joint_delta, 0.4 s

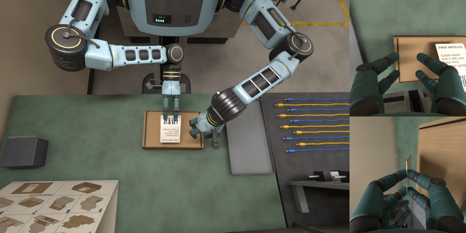R joints 98 17 -110 126 -147 96 117, 466 -16 179, 85 -3 -53, -53 2 -85, 0, tips 19 -7 130, 19 4 130, -19 4 130, -19 -7 130. L joints 87 33 -83 91 -93 87 -35, 524 97 168, 8 -12 -99, -5 -99 12, 30, tips 19 23 131, 19 -23 131, -19 -23 131, -19 23 131. Torso joints 719. Base. Camera 667 -48 795, -31 7 -95, 4 100 6

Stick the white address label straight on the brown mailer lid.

R494440414492474501593500t500514493i500481488m500481490r500523486 L493457484480480492522499t500500500i500500500m500500500r500500500
